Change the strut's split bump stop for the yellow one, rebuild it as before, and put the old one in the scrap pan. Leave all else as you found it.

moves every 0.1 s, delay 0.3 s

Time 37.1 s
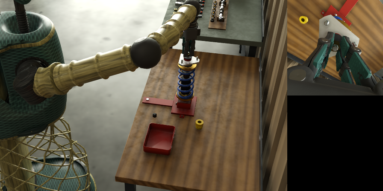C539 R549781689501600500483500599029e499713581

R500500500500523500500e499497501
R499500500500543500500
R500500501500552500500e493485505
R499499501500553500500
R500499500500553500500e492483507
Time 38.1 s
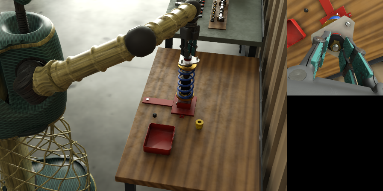C539 R549781689500600500593500537029e493701586

R500499500500553500500e488481513
R499500500500553500500
R500500500500553500500e487480516
R500499500499553500500e487481517
R500499500499553500500
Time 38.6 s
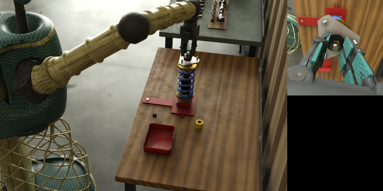C539 R549781689500600500580500440029e486690592

R500500501500553499500e484480520
R499499501500554499500
R499499500500553500500e483482524
R500499500500553500500
R500500500499553500500e482484527
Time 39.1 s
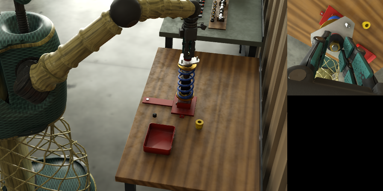C539 R549781689500600500490500400029e478679603

R499499500499553500500
R500499500500553500500e481487530
R500499500500553499500
R500500500500552499500e481490532
R499500501499545500500
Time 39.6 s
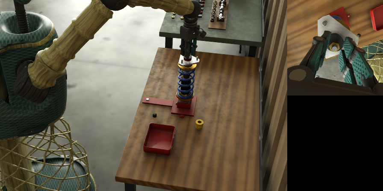C539 R549781689500600500410500456029e468670619

R500500500500536500500
R500500500500523500500
R500499500500513500500
R500500500
hold
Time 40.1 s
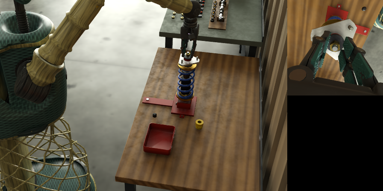C539 R550781689500600500404500528029e460667632

R499500500499500500500
R499500500500500500471
R500500501500500500500e502500496
R500500500e502500497
hold
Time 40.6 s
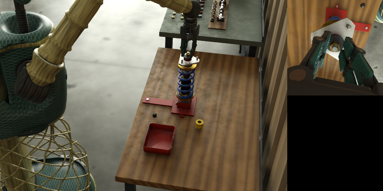C539 R549781689500600500406500535026e459667634

R499500500500496500500
R499500499500478500500
R499500499500459500500
R499500499500451500500e519508466
R499500499500449501500
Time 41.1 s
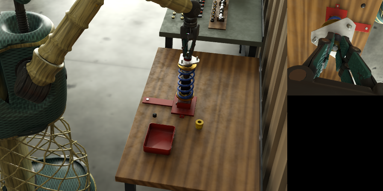C539 R550781689500600500402500521015e461667631

R499500499500449501500
R499500500500449501500e521513467
R499500500500448501500
R499500499501448501500
R499500499500449501500e520519471
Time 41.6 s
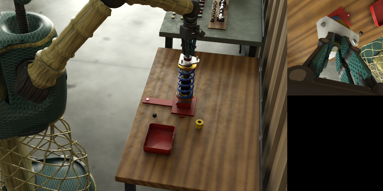C539 R549781689501600499425500433015e471672615

R499500500500449501500
R499500499500448502500
R499500500500448501500e518521477
R499500500500449501500
R499500499500449501500
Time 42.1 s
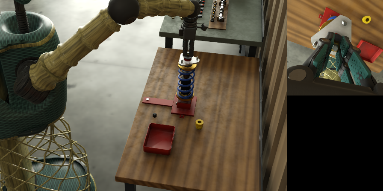C539 R549781689501600500513500401015e480681601

R499500500500449501500e515522481
R499500500500448501500
R499500499501448501500
R499500500500449501500e512522486
R499500500500449501500
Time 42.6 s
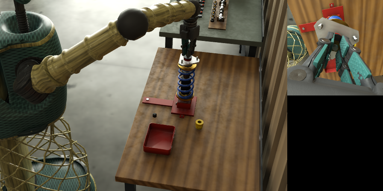C539 R549780689501600500589499455015e488692591

R499500500500449501500e511521489
R499500500500449501500
R499500500500449501500e510519491
R499500500500449501500
R499500500500449501500e509519493
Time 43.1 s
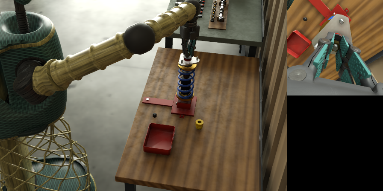C539 R549780689501600500588500548015e494702585

R499500500500449501500
R499500500500453501500e507516495
R499498500500471501500
R499496500
R499496500500499500500
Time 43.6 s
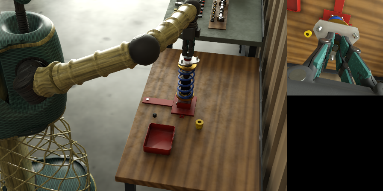C539 R549780689500600500512500599015e498711581

hold
hold
R500489500
R499477501500501500500
R497470506500504500500
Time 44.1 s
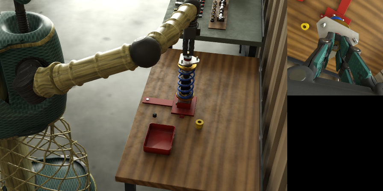C539 R549779689500600500503500600015e498712581

R495472513500508500500e496488512
R491487525500510500500e499493520
R486506535500511500500e502497528
R484520540500512500500e504501532
R484528540500513499500e504504532
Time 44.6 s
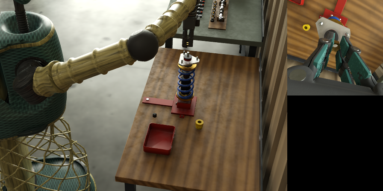C539 R547767695500600500513500599015e496706586

R485533537500513499500e504506532
R485534536500513500500e505509532
R485535536501513500500
R486537535501513500500
R486538534500513500500
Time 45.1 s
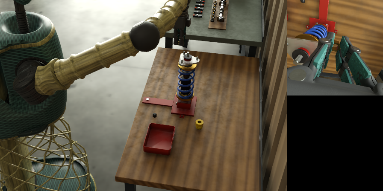C539 R538783716500600499537501593015e498708604

R486539533500513499500e503515533
R487539532501513499500
R488540530501513500500
R488542528500513500500
R489544527500513499500e501521530
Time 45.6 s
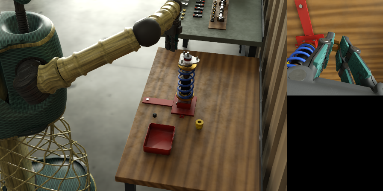C539 R532802733500600499557501582015e499714620

R490545524501513499500e501523528
R491546521501513500500e500523527
R492547518500513500500e499523526
R493549516500514499500e500527524
R495550512501514499500
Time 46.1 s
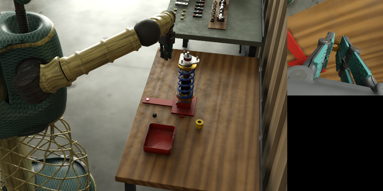C539 R525829749499600500577501563015e500727640

R496549508501512499500
R498542504500509500500
R499532501500505500500e501519507
R499522500e501513503
R500513499e501509502
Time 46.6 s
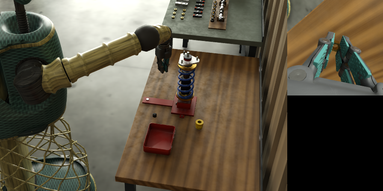C539 R523856755500600500590501543015e499741652

R500505499
hold
hold
R500504499500501500519
hold
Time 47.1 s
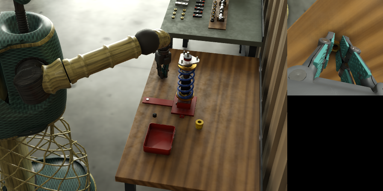C539 R523861755500600500591500542015e500745653

R500503500
hold
R501493500
R501480500500503500500
R501464500500508500500e498477494
R500454498500514500500e496469493
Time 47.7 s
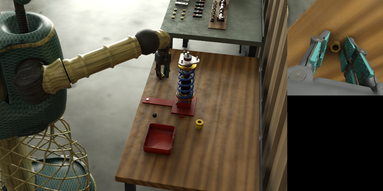C539 R522862755500600500591500541034e500745653

R501451497500517500500e494465493
R501450496500518500500e494466490
R503450493499519500500e494468489
R505451491499519501500
R505452489500518501500
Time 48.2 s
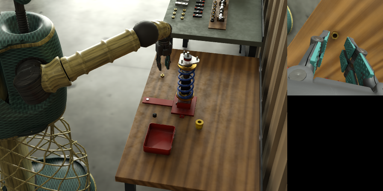C539 R523840754500600501598499520034e497728648

R505453486500518500500
R507454482500519500540e492470481
R508456480500518500540e493473479
R510458477500518501540e492473478
R511460474499518501540e491473477
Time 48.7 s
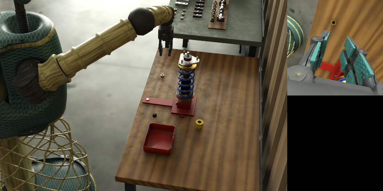C539 R526814747501600500599499484034e492709640

R512463470499518500533e492475475
R513466467499519500500e492477473
R515470463500519500500
R516474462500518500500
R516476460499518500500
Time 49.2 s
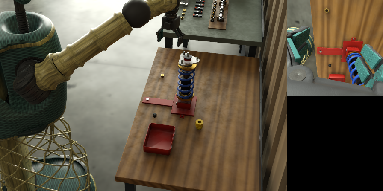C539 R532791733500600500587500451112e488695626

R516478459499518501500e493486471
R517481458500518501500e494489469
R518487456500518500500e493489471
R517495459499518500500e494492475
R514507464499516500500e498497480
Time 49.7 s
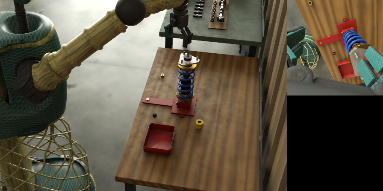C539 R540778711500600500564500423112e483685609

R511520473499514500500e501501488
R506530485499513500500e504505498
R502531495500509500500
R500527500
R499517500
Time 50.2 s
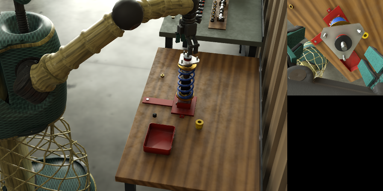C539 R548781692500600500537500407112e483685600

hold
hold
R500499501
hold
hold
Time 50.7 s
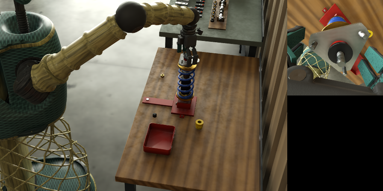C539 R548791691500600500532500405112e485687601

R500500500
R501500500
hold
hold
R499500501499501500468
hold
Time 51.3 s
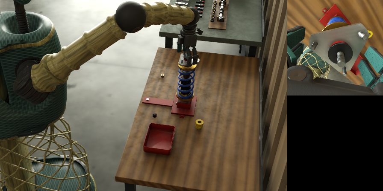C539 R549791691500600500532500405112e485687601

R500500500500500500500
hold
R500498500
R500488500
R500476501e494492496
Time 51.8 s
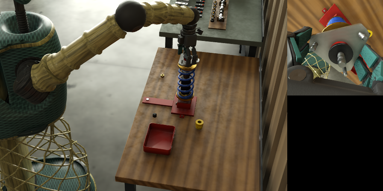C539 R549791691500600500532500405094e485687602

R499466500e492490495
R500462499e490488495
R501462493e489488491
R501468485e490489485
R501484472e493493477
